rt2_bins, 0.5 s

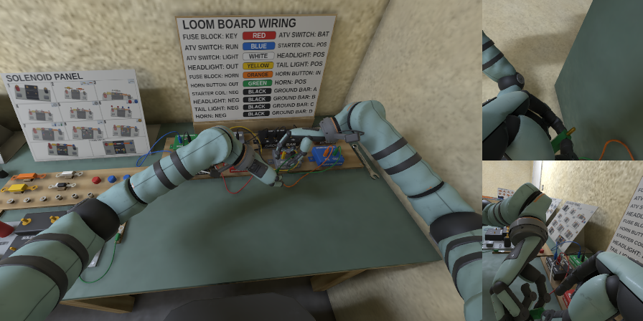R 454 -155 168, -38 50 -77, 63 75 18, 12, tips 13 22 104, 13 57 105, 5 37 63. L 441 -133 114, 46 -54 -71, 76 64 0, 0, tips 14 -30 90, 16 -47 91, 6 -37 53. Base. Head -5 43. Camera 121 -9 546, 66 -6 -75, -9 -100 1

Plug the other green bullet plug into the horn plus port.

0 120 135 107 142 109 126 215 128 128 128 128 128 128 128 128 128 128 128 128 128 128 128 255 128 128 128 128 128 128 128 128 128 128 128 128 128 128
